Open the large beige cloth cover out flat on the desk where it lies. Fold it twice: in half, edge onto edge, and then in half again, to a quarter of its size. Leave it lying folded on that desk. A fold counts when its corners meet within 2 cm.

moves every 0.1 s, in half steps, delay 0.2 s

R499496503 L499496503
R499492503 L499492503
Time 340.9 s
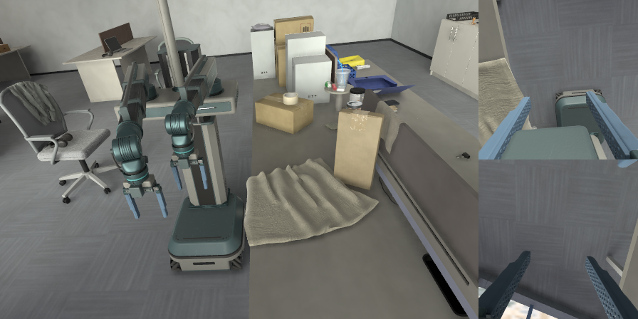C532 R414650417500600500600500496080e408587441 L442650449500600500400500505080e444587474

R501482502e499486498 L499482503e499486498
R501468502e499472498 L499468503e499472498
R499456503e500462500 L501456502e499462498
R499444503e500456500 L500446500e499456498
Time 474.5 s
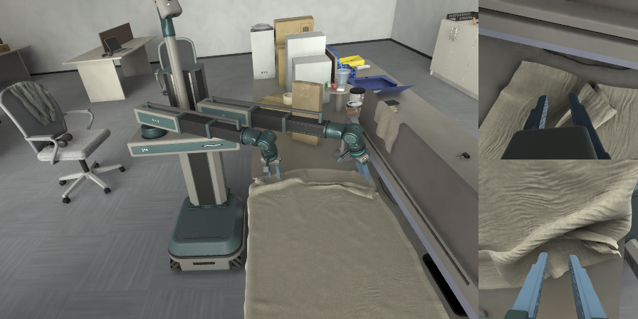C532 R520698522513594530407500538031e491638518 L617697507534594509527500404031e575638516

hold
hold
R492496508500504500500 L503496507501508502500
R484496514500508500500 L506498515499518503500
R477498521497512499500 L512498523497524503500
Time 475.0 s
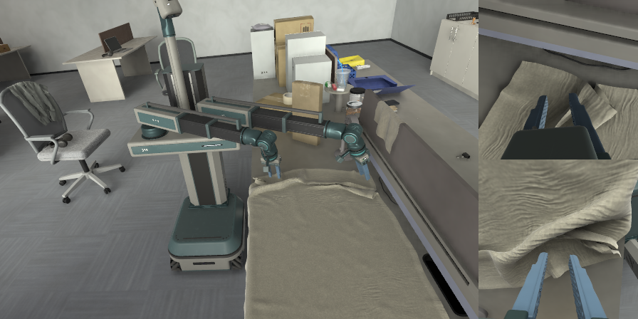C532 R519698522513594530408500538031e491638518 L617697507534594509527500404031e575638516

R471498524497516499503 L514498527497530503503
R470496526498518496500 L515498529499532503500
R472496525498518496504 L514498527499532503504
R471498524499516498500 L516498526497532503500
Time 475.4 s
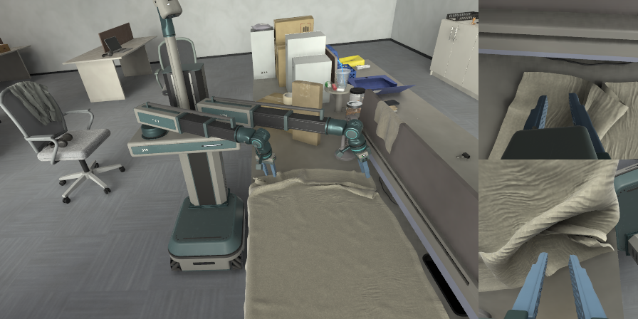C532 R514698527516595528412501547031e484638523 L620698512532595501507499400031e578638524

R471498524499516498500 L517496528496532502505
R472496525499516498500 L515494529496532502500
R470496526499516498500 L514494527496532500500
R471496524498518496500 L514494527497532499500
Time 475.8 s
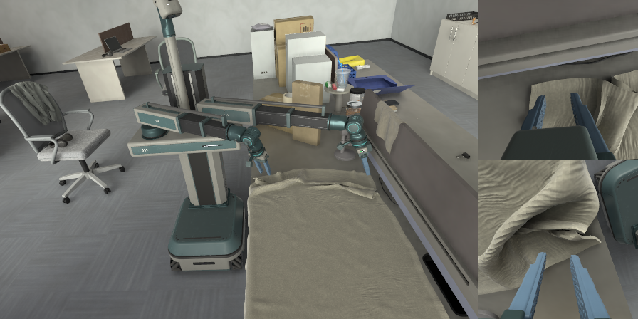C532 R509698531521595525418503557035e475638530 L623698517530595493486498401036e582638533

R471496524498518496503 L515494529497532499500
R473494523499516498500 L514492527497532497500
R475494522499514498500 L512492523497528497503
R479496518501510497500 L510492518497522499500
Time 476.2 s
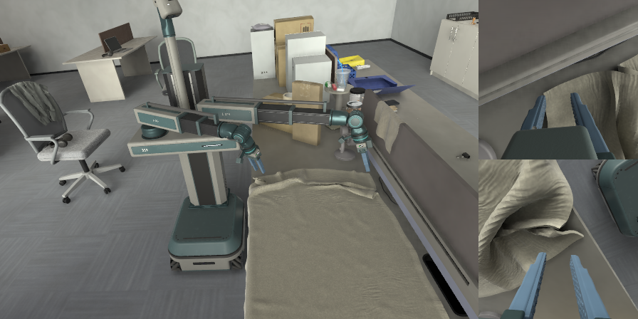C532 R502698537526594521427505568035e466638537 L627698524527595483460495409036e586638544

R483496512501508497500 L506494515497516499500
L503494507499508498500
R496498502
L498496501
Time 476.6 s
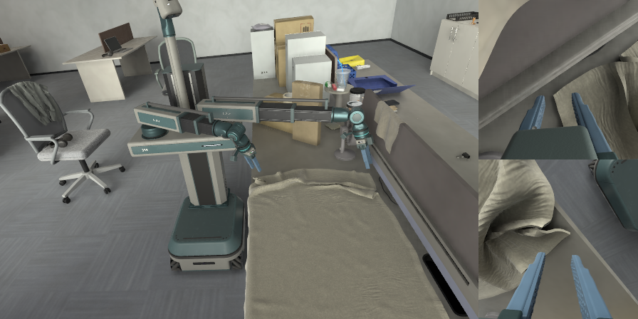C532 R498697540529594519433506574038e459638542 L629697527525594477446494416039e589638551

hold
R498498501500500500500
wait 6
R498498501500494500500
R496498502499486503500
R496500500499480503500 L499496498
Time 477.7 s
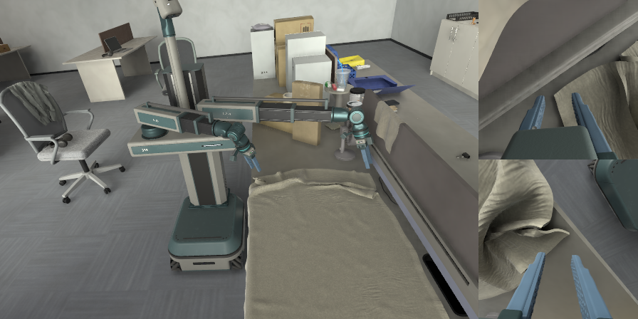C532 R498697540529594519432506573038e459638542 L629697527526594477446494416039e589638551

R493498499499474503500
R493498499501470502500 L499496498
R494498501501470502500 L499496498
R494498501501470502500 L499496498
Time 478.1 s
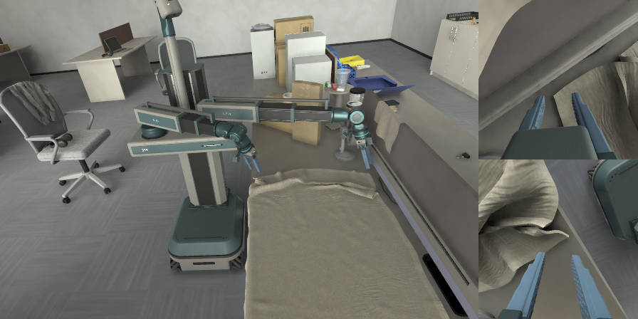C532 R497698540524594523421505561038e461638540 L629697527526594477446494416039e589638551

R493496499503470501500 L499496498
R493496499503472501500
R494496501503476501500 L499496498502500499500
R495496502503482501500
